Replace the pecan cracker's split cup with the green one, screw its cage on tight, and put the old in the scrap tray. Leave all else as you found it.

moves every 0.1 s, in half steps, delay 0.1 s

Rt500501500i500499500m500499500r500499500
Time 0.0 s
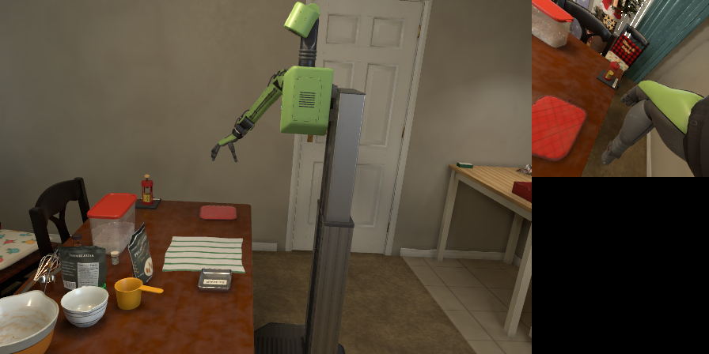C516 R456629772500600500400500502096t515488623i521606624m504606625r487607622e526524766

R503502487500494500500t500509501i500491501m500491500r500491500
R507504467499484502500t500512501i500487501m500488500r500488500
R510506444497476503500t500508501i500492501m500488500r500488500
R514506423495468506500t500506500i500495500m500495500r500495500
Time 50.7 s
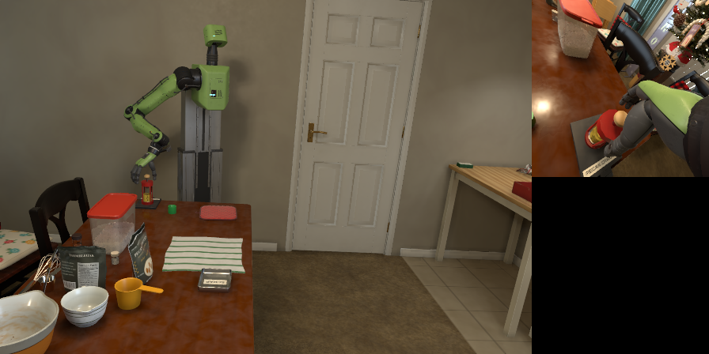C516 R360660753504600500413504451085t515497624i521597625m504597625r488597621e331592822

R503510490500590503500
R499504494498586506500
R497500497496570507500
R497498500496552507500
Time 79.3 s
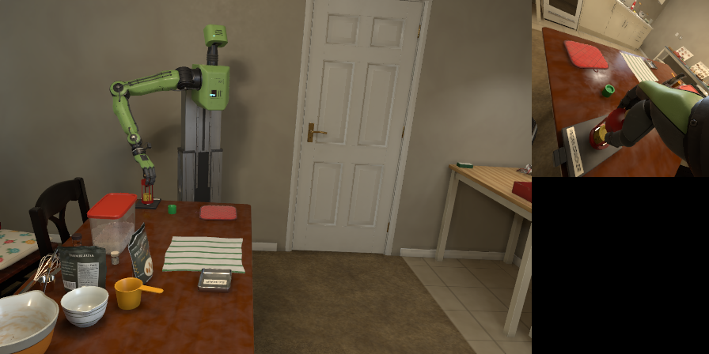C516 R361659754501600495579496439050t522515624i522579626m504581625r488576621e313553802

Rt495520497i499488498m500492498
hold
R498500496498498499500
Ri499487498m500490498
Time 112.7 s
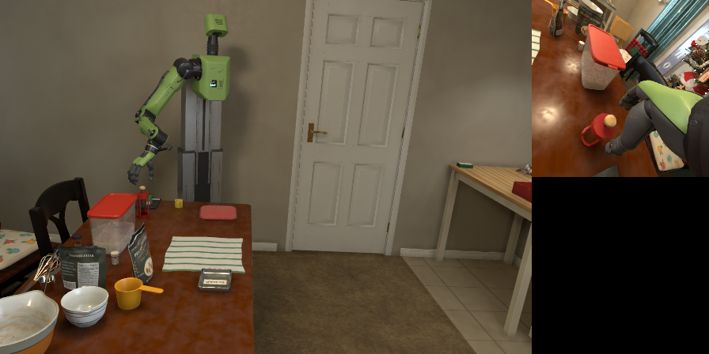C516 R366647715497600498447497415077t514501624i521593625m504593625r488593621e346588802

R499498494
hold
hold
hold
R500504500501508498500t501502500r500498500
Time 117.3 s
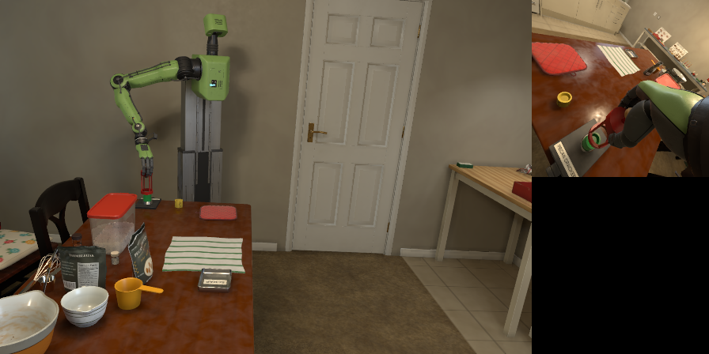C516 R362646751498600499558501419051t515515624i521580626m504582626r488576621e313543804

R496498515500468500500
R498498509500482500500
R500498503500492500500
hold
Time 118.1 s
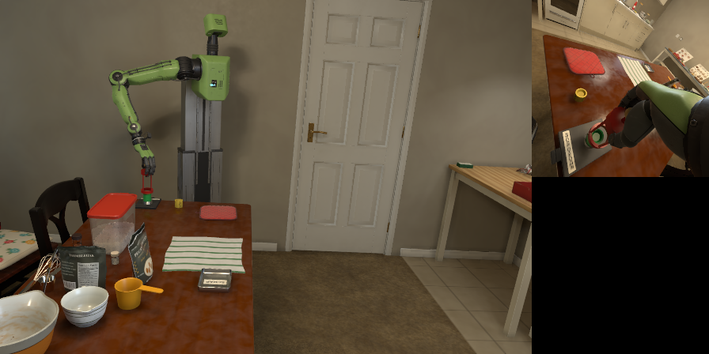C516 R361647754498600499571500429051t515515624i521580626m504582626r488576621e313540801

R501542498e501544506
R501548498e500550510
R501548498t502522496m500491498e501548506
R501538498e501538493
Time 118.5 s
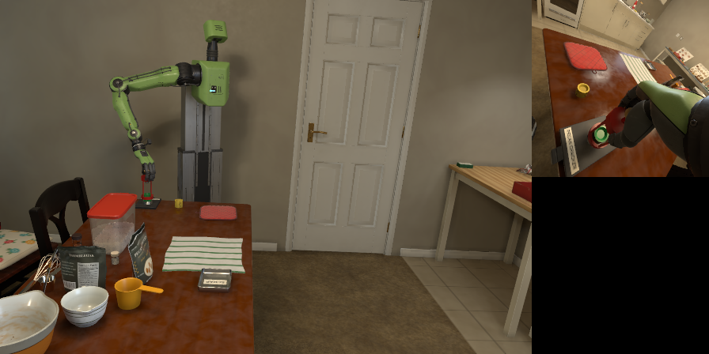C516 R361656754498600498570500429051t515515624i521580626m504582626r488576621e313551802

R504522498e502522491
R503506500
Ri500491499m500495500
hold
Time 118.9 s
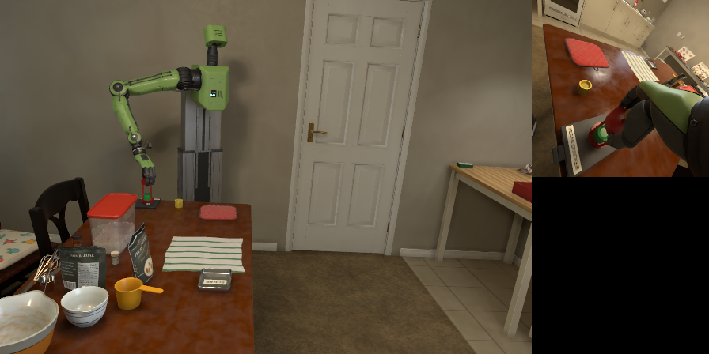C516 R361659754498600499571500429051t516513624i521578625m503580625r488576621e313553801

hold
hold
R500502497501502498500
R498502496503506497500
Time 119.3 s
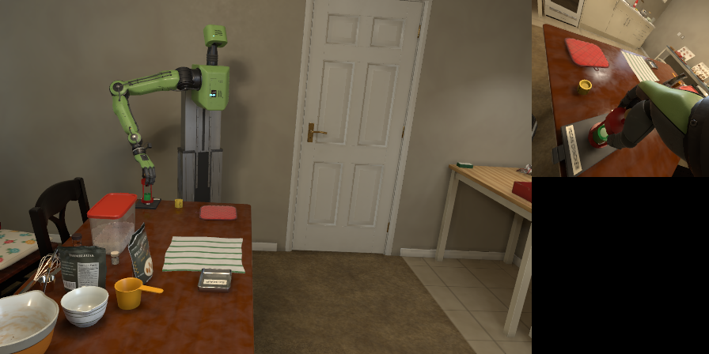C516 R361659754499600499570500428051t516513624i521578625m503579625r488576621e313553801

R498502496504518498500t500524496m501495499
R499502494506534502500
R501504493506554502500
R501504493503570503500
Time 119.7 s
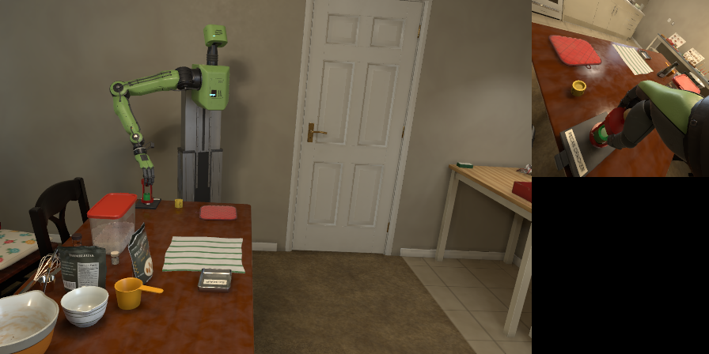C516 R362659753499600503550503414051t516512624i521578625m504579625r488576621e313556804

R499502492500590503500
R496500492499606502500
R495500493498612499500
R494502492500612500500
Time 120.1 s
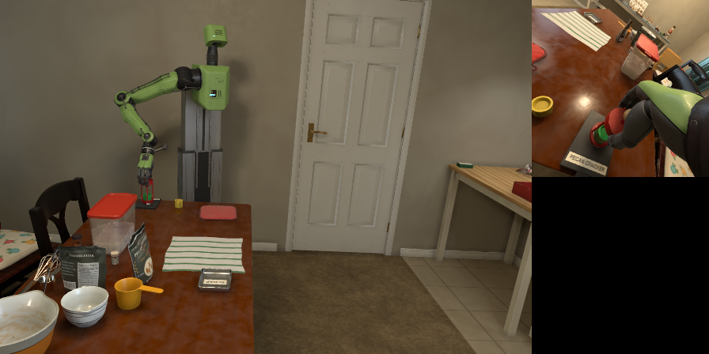C516 R361659752501600503478503403052t516512624i521578625m504579625r488576621e318573818

R494502492502612501500
R495502493502612501500
R492502494500612503500
R493502496499612504500
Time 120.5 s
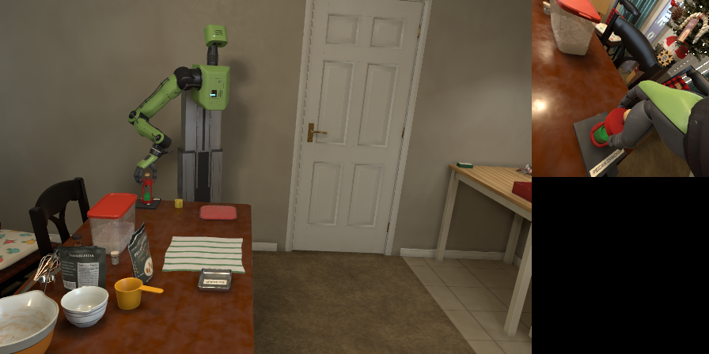C516 R360659752503600501408503461051t514512624i521577625m504579625r488576621e335596820

R494502498495604506500
R496502499491588508500t503526495i500493499
R496502502495552506500
R496502502499518504500
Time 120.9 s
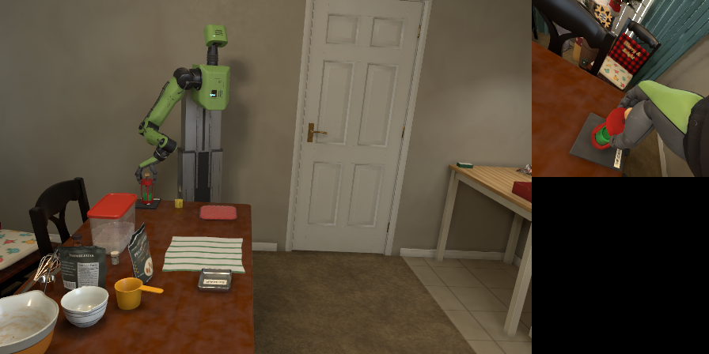C516 R360659752498600496401498512051t513514624i522579626m504582625r488576621e348605813

Rt505523496i499490498m500492498r500497500
R493500499
R493502499t503517498i499492499m500494499r500498500
R493502499502498501500t500506500i500497500m500498500r500501500
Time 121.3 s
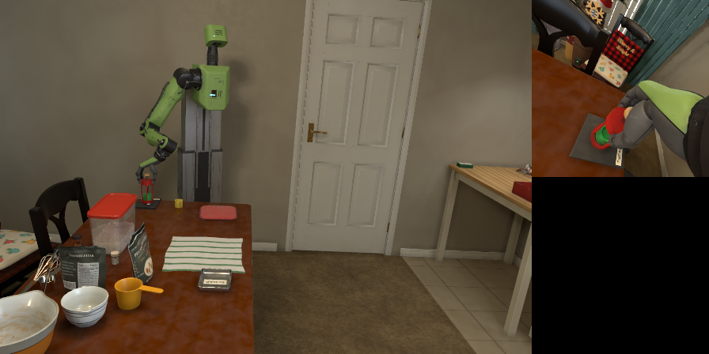C516 R360659752498600496401498513051t514514624i521579625m503581625r488575622e348605813

R493502499503496503500t499500500i501501500m501501500r500502500
R493502499504492501500t499498500i501502500m501503500r500503500
R493502499506486499500t499498500i500504500m500504500r500504500
R494500501505466497500t499497500i500505500m500505500r500505500
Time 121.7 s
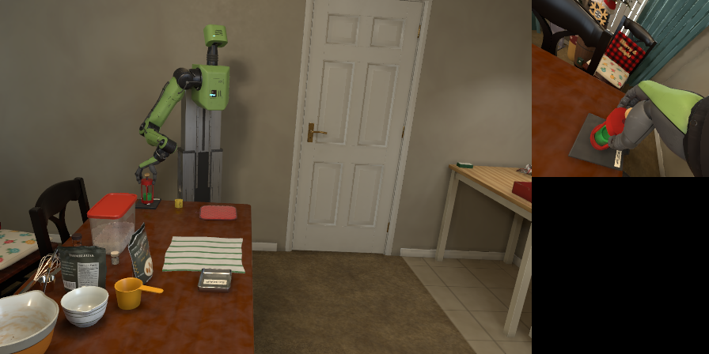C516 R360660751498600499400498506058t514510624i522582625m504584625r488578622e347604813

R497500500502444494500t500495500i500505500m500504500r500510500
R499500502502424494500t500496500m500502500r500508500
R502498501502408494500i499502500
R506500502500402497500t501500500
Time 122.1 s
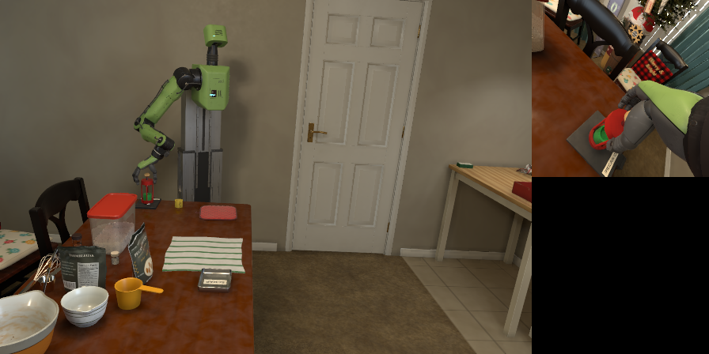C516 R360660751502600502412503453067t515505624i522587625m504587625r487587622e335596820

R507500501498402499500t500501500
R507500504498402499500t500502500
R506500505500402500500
R505500504500402500500
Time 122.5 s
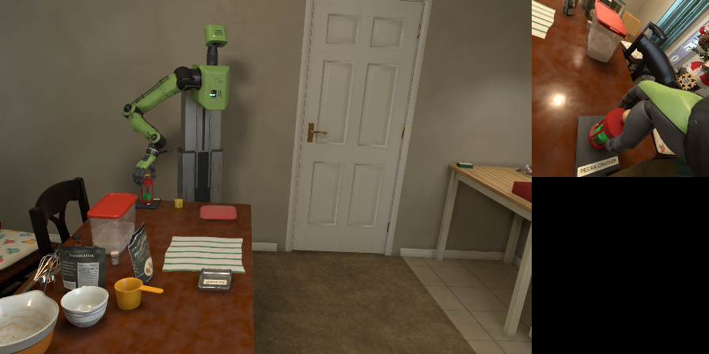C516 R361660752500600503467503406066t515506624i521587625m504587625r487587622e320577820

R505500504501400498500
R505502504503402500500
R502502504501406498500
R499500504498420496500
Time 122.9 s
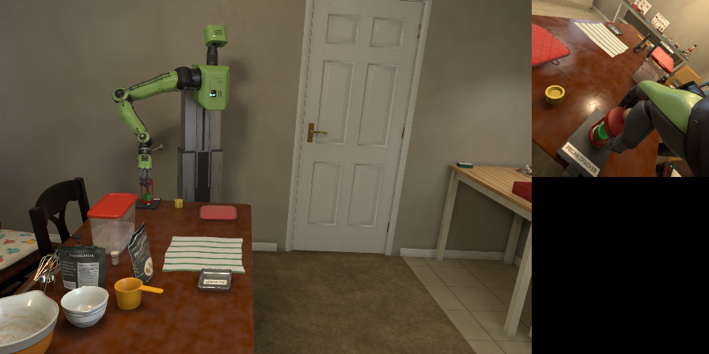C516 R361660753498600503539504408066t515506624i521587625m504587625r487587622e313558807

R499498504497434495500
R498498506491442495500
R498498506487448497500
R499496504491468498500
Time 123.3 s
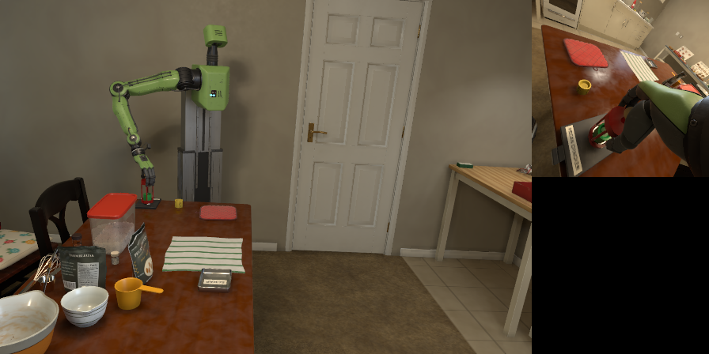C516 R361660754501600496576497435066t515506624i521587625m504587625r487587622e313554802

hold
hold
R500500500
Rt500505500i500496500m500496500r500496500
R500498500502502501500t500511500i500489500m500489500r500489500
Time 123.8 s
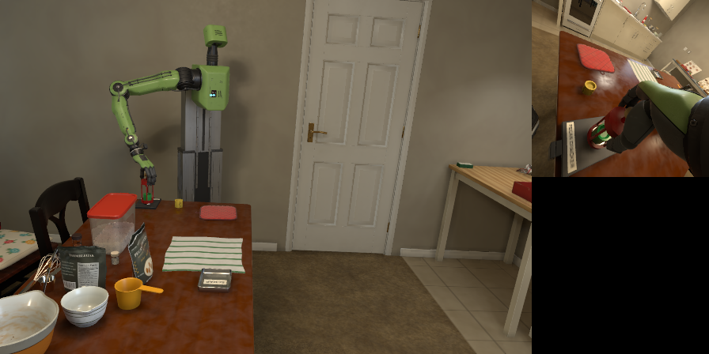C516 R361660754501600495579496439066t515506624i521587625m504587625r487587622e313553801

R503496500504502501500t500506500i500497500m500498500r500494500
R503498500503502500500t500502500i500498500m500498500r500498500
R502500501502506501500t500506500i500497500m500498500r500497500
R501500498504514501500t501515498i500491499m501495499
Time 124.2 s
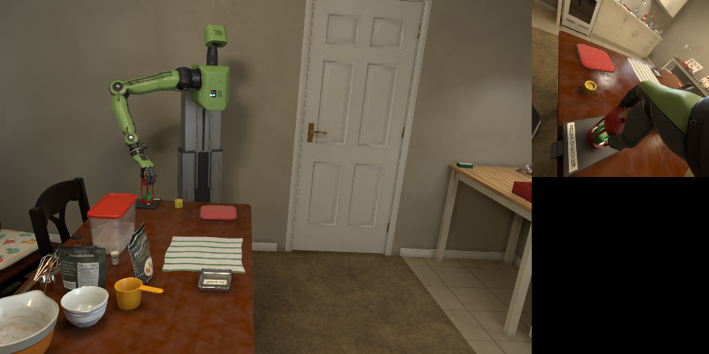C516 R361659754501600497578498438056t515512624i521582625m504582625r487580622e313552800

R503500497507526501500t502522497i500487499m501493499
R504502495507542504500
R504502495508556506500t502523496i499487498m500492498r500498500
R502500494505570504500m500493499
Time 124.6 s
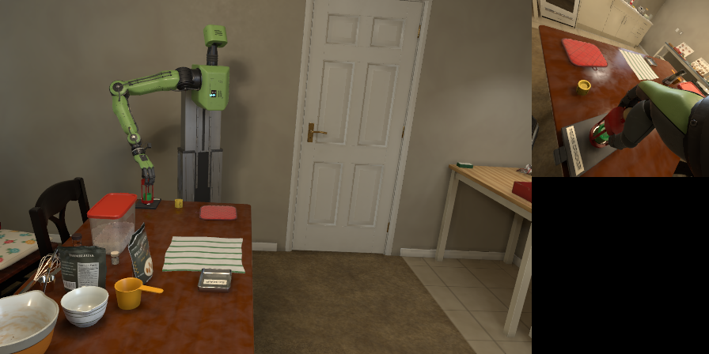C516 R361659753499600502560503420052t514513624i521579625m504580625r488576622e313554803

R501500496503580503500
R498500496499590502500i500490499m500495500
R497500495497600500500
R495500496497604500500
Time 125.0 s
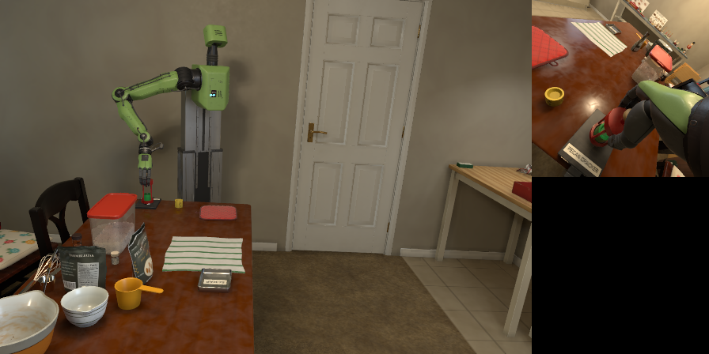C516 R361660753500600503501503400052t515512624i521578625m504579625r488575622e316570816

R495500496500602500500
R497500495502602501500
R497502495502604501500
R495500496502604501500
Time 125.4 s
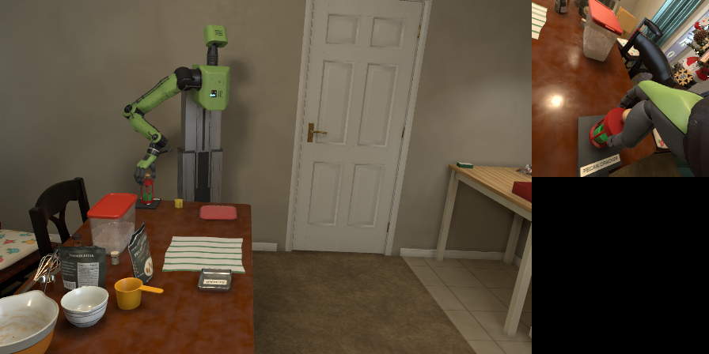C516 R361659752503600502430503429052t515511625i522577625m504578625r488575622e330592821

R497500497499604504500
R497500497498596506500
R498500499498582509500
R498500499499548507500t505526496i499491499
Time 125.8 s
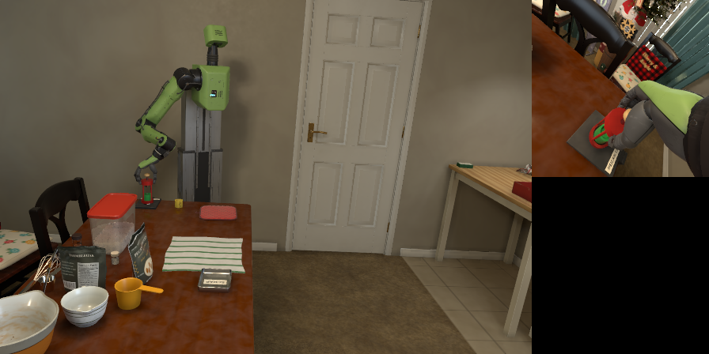C516 R360660752500600499400500495052t513512624i521578625m504579625r488575622e346604814

R498500499500516503500
R496500499
Rt506523496i499488498m500492498
Rt504517498i499491499m500494499
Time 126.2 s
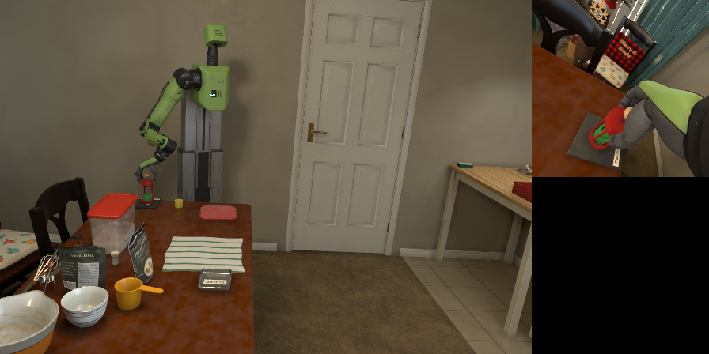C516 R360660752498600499400498509052t514513624i521579626m504581626r488575622e348605813

R494500498500498500500t501506500i500497500m500498500
R494500498500496500500t499499500i500501500m500501500r500501500
R495500496501490498500t499498500i500502500m500503500r500503500
R495500496501482498500t499498500i500504500m500504500r500504500
